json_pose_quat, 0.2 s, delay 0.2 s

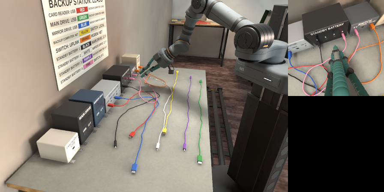R 435 -482 97, 55 -50 -67, -33 -87 38, 13. Base. Camera 900 618 552, -35 -82 -45, -92 39 1
{"arm": {"position": [0.435, -0.482, 0.097], "rotation": [0.241, 0.908, -0.095, 0.329], "gripper": 0.013}, "base": [0.000, 0.000, 0.000]}

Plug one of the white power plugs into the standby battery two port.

{"arm": {"position": [0.477, -0.493, 0.083], "rotation": [0.224, 0.911, -0.051, 0.342], "gripper": 0.000}}
